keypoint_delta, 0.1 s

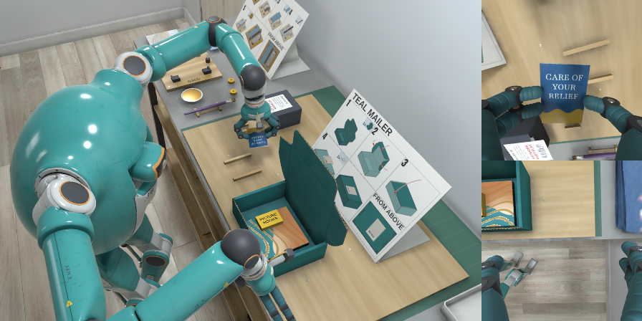R 64 893 434, 27 95 14, 41 1 -91, 126, tips 0 -86 139, 12 84 141, -12 85 140. L 55 958 984, 9 100 4, -99 9 -9, 49, tips 0 35 133, 12 -31 131, -12 -31 131. Base. Camera 1091, 0 74 68, 100 0 0

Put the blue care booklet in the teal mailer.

R500500500t500499499i500500500m500500500 L483499463495494492465506495t500496499i500504499m500502499 B500500500
